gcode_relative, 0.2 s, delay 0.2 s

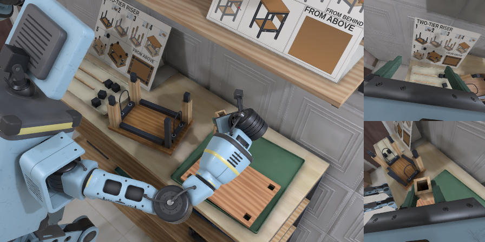R 560 -447 234, 32 69 -65, 91 -42 0, 33. L 489 341 351, 76 0 -65, -1 -100 -1, 110. Base. Camera -161 -914 1158, 50 45 -74, 67 -74 1

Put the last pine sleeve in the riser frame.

T1 G91 G1 X-22.0 Y45.6 Z19.9 A0.3 B0.1 C10.0 S0.0
